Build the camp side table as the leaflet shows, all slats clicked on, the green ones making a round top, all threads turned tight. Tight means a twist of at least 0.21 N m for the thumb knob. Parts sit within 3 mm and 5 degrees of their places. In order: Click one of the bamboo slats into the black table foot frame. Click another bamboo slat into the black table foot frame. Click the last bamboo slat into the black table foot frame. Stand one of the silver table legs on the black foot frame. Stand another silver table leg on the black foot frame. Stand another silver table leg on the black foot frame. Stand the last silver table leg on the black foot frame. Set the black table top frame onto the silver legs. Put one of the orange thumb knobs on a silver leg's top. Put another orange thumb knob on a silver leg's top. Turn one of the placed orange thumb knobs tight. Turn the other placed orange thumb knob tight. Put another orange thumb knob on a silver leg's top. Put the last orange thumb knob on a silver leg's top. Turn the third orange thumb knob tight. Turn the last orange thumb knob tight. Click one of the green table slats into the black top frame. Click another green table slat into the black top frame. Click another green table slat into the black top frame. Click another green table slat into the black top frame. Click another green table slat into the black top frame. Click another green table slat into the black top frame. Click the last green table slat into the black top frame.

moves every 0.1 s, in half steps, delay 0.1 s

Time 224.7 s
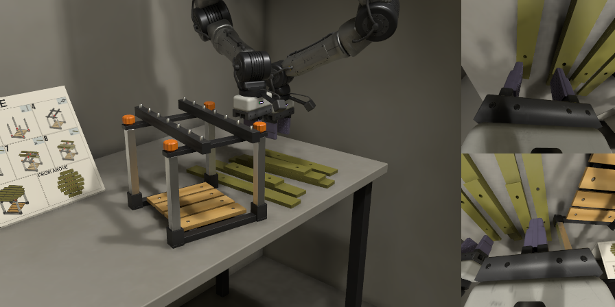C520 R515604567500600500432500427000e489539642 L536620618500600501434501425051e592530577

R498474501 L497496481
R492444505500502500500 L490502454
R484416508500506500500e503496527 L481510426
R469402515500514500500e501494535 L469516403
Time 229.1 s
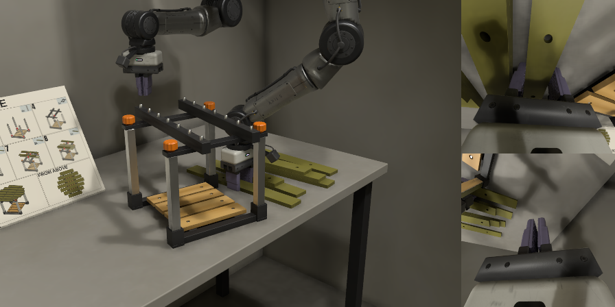C520 R444582595500600500402500517005e496533658 L507641573500600501433501426041e566541555

R500498500500500500540e463502531 L500498500
R503492505499498498540e477498527 L500484500
R509482513500496500540e493492526 L501466497500504500500
R528476539500486500540e511476550 L511434488500514500500
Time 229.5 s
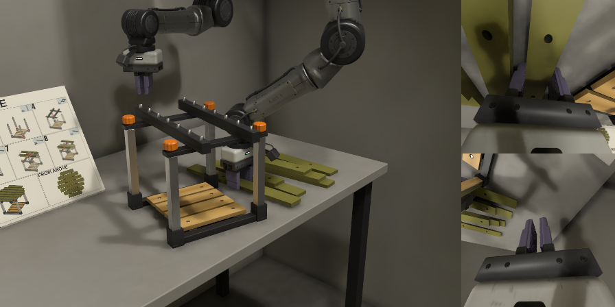C520 R444581596500600500401500516014e489533663 L507639573500600501433501426041e567541554

R549474566500476500533e521454584 L526408478500526500500
R572486587500468500500e529432608 L545396462500536500500
R586500590500466500500e528416610 L555398448500542500500
R595512582500466500500e527412601 L559402436499544498500
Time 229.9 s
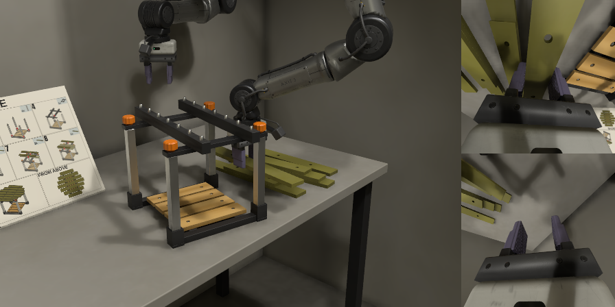C520 R453577607500600500400500502046e493525678 L511623569500600500422500438041e580538546

R603518572499464498500e523412585 L560404431499544498500
R610524560499462498500e524424563 L558406427500546500500
R616528547500462500500e524436544 L554406425500548500500
R620532528500462500500e526458522 L546406423500554500500
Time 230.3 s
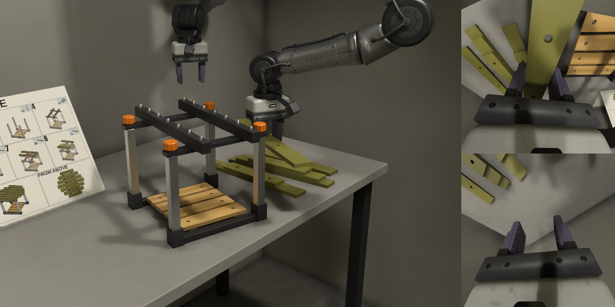C520 R473580623500600500403500477052e498507696 L523603556500600500406500465041e594528527

R621534510500462500500e528478503 L536406422502556499500
R619538490500462500500e534498483 L518406424502560499500
R619540474500464500500e538514466 L501406428500564500500
R611544455499466498500e537528450 L476412440500568500500
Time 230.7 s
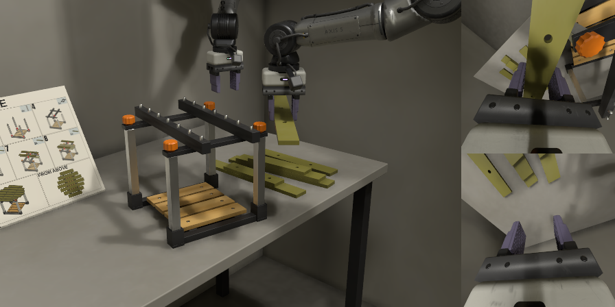C520 R498587626499600500413499451052e504502697 L531584540500600500400500504041e601514507

R605546442499466498500e536540437 L450422451500568500500
R596550431500468500500e532546425 L419434466500566500500
R587556425500472500500e529552415 L400448481500564500500
R575566424500476500500e522554408 L384464496500558500500
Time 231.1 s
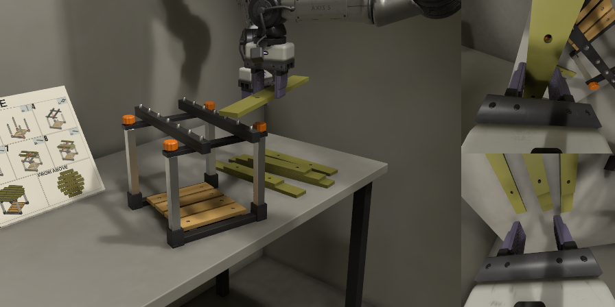C520 R522598613499600500429499430052e511509685 L520566530500600500416500555041e594508494

R564578426499478498500e513556401 L376480506500552500500
R547588439499486498500e501554405 L370498517500544500500
R529590456e483552414 L375512523500536500500
R514572477502500499500e470544438 L390534525501522502500
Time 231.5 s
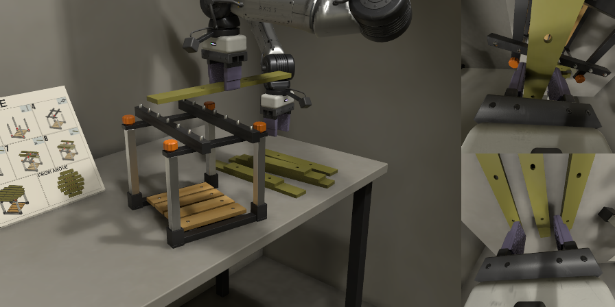C520 R535615599499600499439499421052e514520666 L495563531501600500440501580041e569518491

R503548491e475530464 L412550523501510502500
R500524500 L450550515
L479534509
L497520499
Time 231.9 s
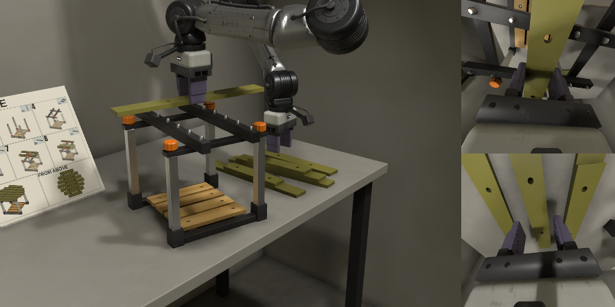C520 R535623597499600500439499421052e510527656 L479572535501600500447500585041e551524495

L501512497
L502506499
hold
L502502499
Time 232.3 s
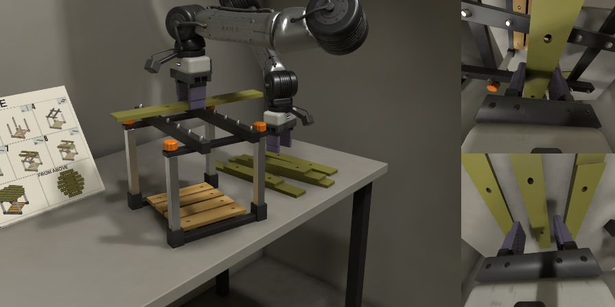C520 R536623597500600500438500421052e510527657 L479574535500600500447500585041e551524496

R500502500
hold
hold
hold
R502512499 L500506500
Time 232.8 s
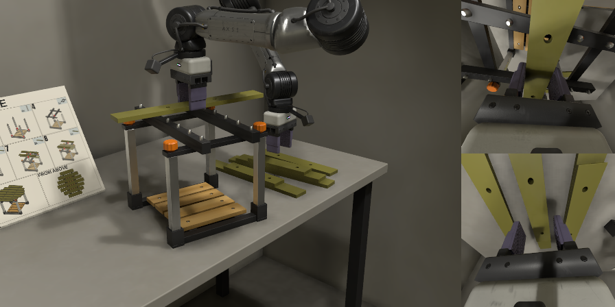C520 R536624597500600500438500421052e510527656 L479575535500600500446500584041e551524496

R502528499e484514479 L500514500498502501500
R503546498e473524465 L500522500
R502554499e472526456 L500524500
R502544499e478520462 L500522500
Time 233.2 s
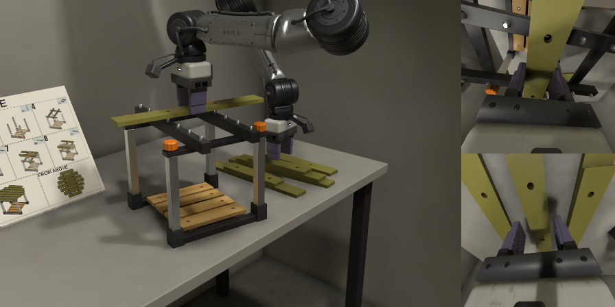C520 R536630597499600500438499421052e508529652 L479578535500600499447500585041e551525497

R500528500e484512475 L500514500
Re491506489
R500504500
hold
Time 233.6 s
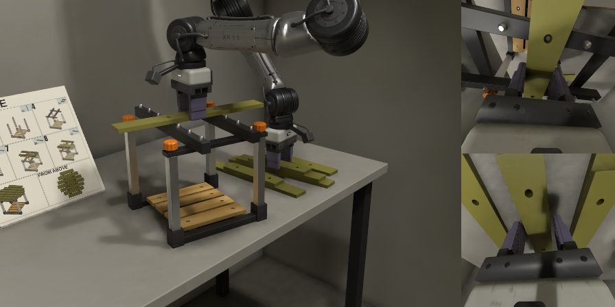C520 R536635597500600500438500421052e504532647 L479581535500600500447500585041e551525498

R500500500500500500480 L500500500500500500510
L500500500500500500506
hold
hold
hold
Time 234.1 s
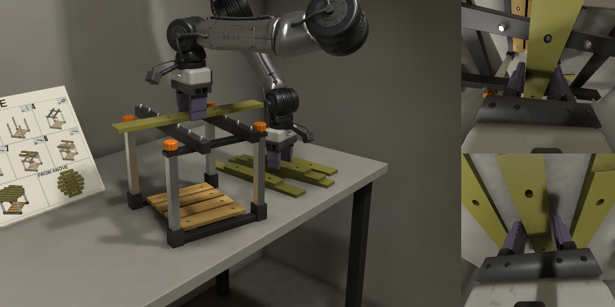C520 R536635597500600500438500421046e504532646 L479581535500600500447500585047e551525498

hold
L500498500
L500492500
L500486500
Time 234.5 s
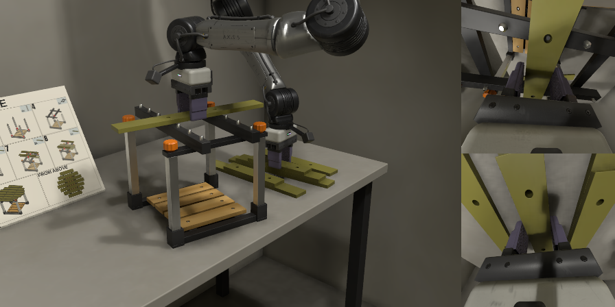C520 R536635597500600500438500421041e504532647 L479580535500600500447500585047e551525498

L500482500
L500484500
L500488500
hold
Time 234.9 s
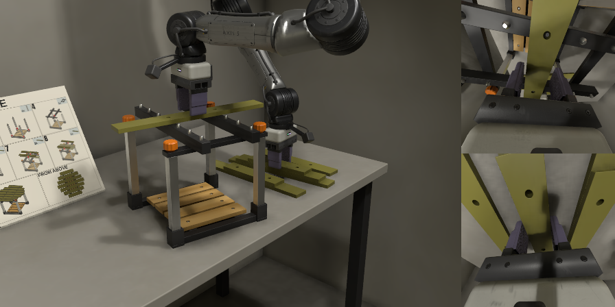C520 R536635597500600500438500421041e504532647 L479577535500600499447500585047e551525497

hold
L500502500500500500477
hold
hold
hold
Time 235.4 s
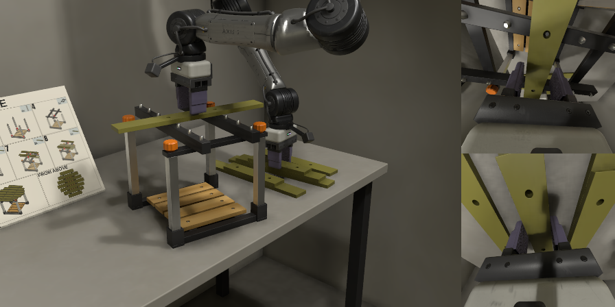C520 R536635597500600500438500421041e504532647 L479577535500600500447500585047e551524497

hold
hold
hold
hold
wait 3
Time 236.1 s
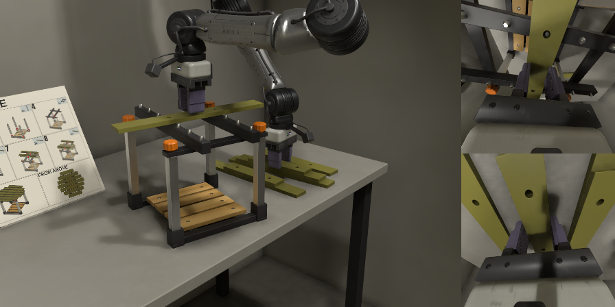C520 R536635597500600500438500421041e504532647 L479577535500600500447500585025e551524497

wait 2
L500504500
L500510500
L500516500
L500520500
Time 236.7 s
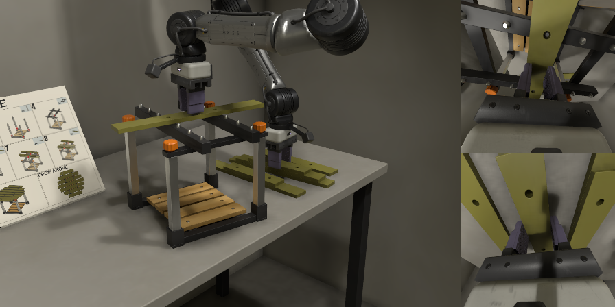C520 R536635597500600500438500421041e504532647 L479578535500600499447500585024e551525497

L500520500
L502524499
L502524499
hold
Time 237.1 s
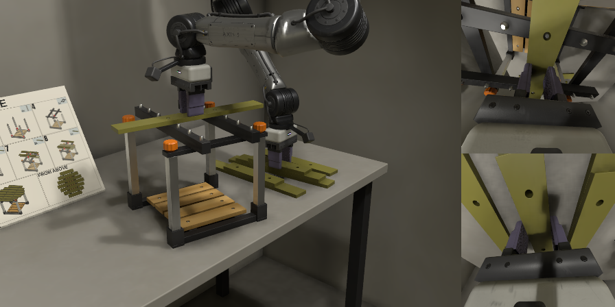C520 R536635597500600500438500421041e504532646 L479579535500600500447500585024e551525497

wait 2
R498484501 L502508499
R492468503 L504488500
R470454509 L519454500499494498500
R440454514 L539428501500484500528
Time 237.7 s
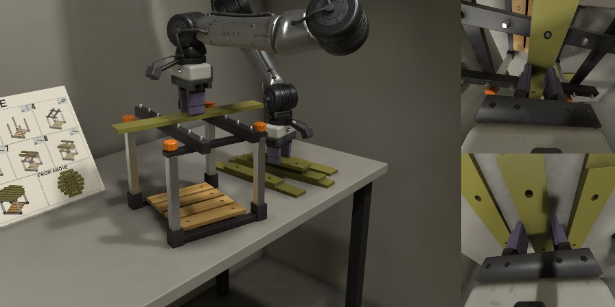C520 R535631597500600500438500421041e504532650 L480577535500600500447500585024e551525497

R406470520e448502567 L569434503498462501500
R384492522e429510555 L595456511500444500500
R372506523e421512544 L611478524500434500500
R370510519e422510534 L610492534500430500500
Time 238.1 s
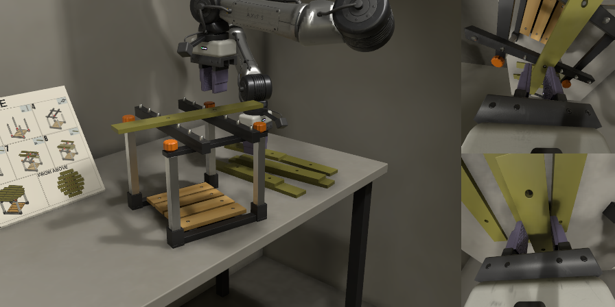C520 R516626601500600500438500421041e495532663 L495565536500600500425500566026e563523495

R369512515e419510526 L607504548500426500500
R370514512502500499500 L599514558500426500500
R369516508 L589522569500428500500e593504578
R372518504500498500500 L580530577500430500500
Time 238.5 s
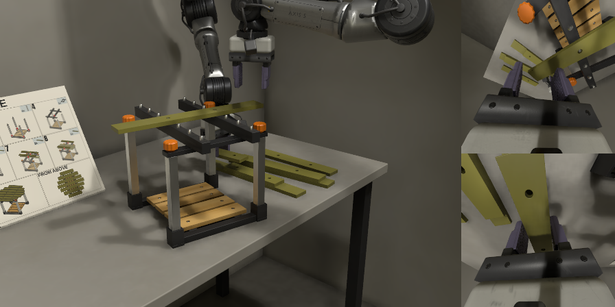C520 R492628604500600500438500421041e479534668 L513566545500600500404500526052e585523505

R384524501 L572538587500432500500
R404532498 L561544592499434498500
R438532497 L549552595499436498500
R470526498e478508481 L540560596500438500500
